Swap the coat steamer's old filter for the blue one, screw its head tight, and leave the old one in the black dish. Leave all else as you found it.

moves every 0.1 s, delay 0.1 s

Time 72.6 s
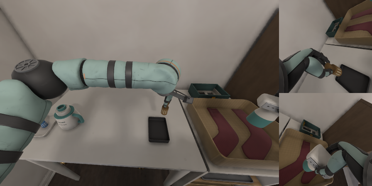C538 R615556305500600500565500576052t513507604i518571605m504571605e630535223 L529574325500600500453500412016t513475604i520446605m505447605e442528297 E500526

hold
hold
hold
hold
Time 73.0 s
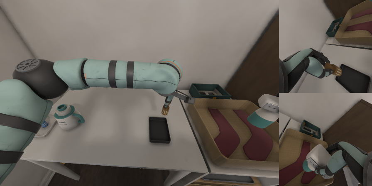C538 R616556304500600500565500576052t513507604i518571605m504571605e631535222 L530574325500600500453500412016t513475604i520446605m505447605e444527297 E500526

hold
hold
L499508498
L499518498
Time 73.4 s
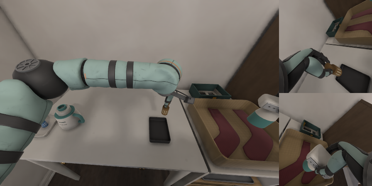C538 R616556304500600500565500576052t513507604i518571605m504571605e631535222 L530574325500600500453500412016t513475604i520446605m505447605e444528297 E500526

L498526499500500499500
L497532499
L497535499501500499500
L498535499501500498500
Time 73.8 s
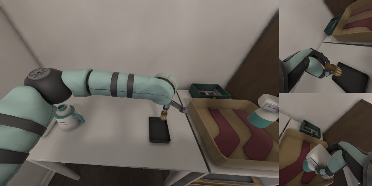C538 R616556304500600500565500576052t513507604i518571605m504571605e631535222 L530586325501600500453500412016t513475604i520446605m505447605e443534299 E500526

L498534498
L498534498
L497533499500500499500
L498528499
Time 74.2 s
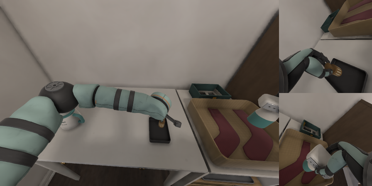C538 R616556304500600500565500576052t513507604i518571605m504571605e631535222 L529602324503600500453502412016t513475605i520446605m505447605e443545300 E500526

L498520499
L499511498
L499503499
hold
